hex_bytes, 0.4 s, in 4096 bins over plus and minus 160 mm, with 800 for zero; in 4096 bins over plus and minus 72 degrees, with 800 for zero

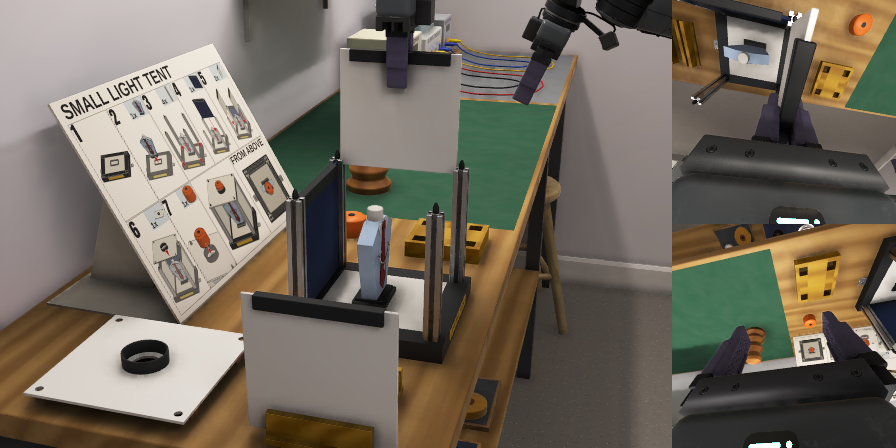R 324 338 1495, -36 93 10, -29 -1 -96, 94. L 90 269 1267, 0 100 0, 30 0 96, 17. Base. Camera 606, 0 36 93, 100 1 0

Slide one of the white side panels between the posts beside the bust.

8008008008008008000007F980186D800800800FEE800800800
